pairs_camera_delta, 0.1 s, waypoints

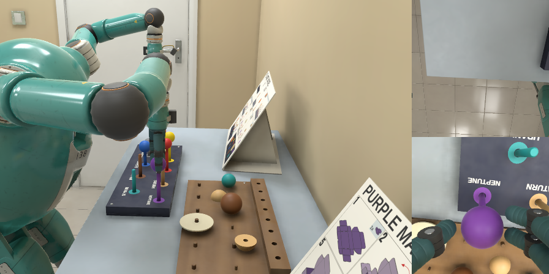R -119 62 993, -2 95 31, -15 -31 94, 47, tips 0 -32 145, 12 32 147, -12 31 146. L -193 -211 1516, -3 95 32, -1 32 -95, 126, tips 0 75 145, 12 -74 147, -12 -74 147. Base. Camera 508, 3 -95 -32

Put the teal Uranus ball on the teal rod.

R: position x=+0 y=-3 z=-1 rotation rx=+0.0 ry=-0.1 rz=-0.1 grip=+1 thumb thumb_x=+0 thumb_y=+0 thumb_z=+0 index index_x=+0 index_y=+1 index_z=+0 middle middle_x=+0 middle_y=+0 middle_z=+0 | L: position x=+1 y=+0 z=+0 | base forward=+0 left=+1 turn_left=+0.0
